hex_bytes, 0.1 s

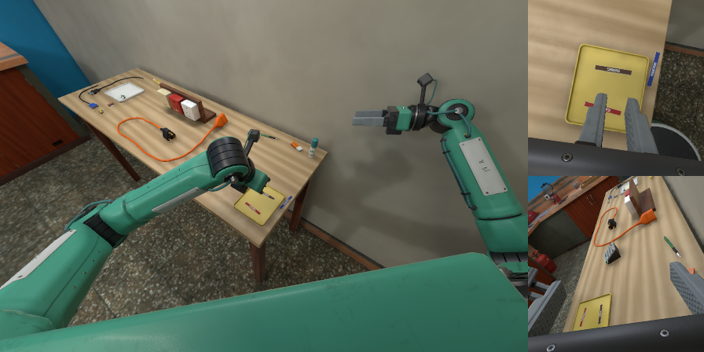R 280 345 500, -89 25 37, 44 36 82, 110. L -22 473 351, 24 89 38, 82 2 -57, 20. Camera 620, 0 78 63, 100 0 0

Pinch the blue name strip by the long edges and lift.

8008008008008008000008628B68CE802797834D13
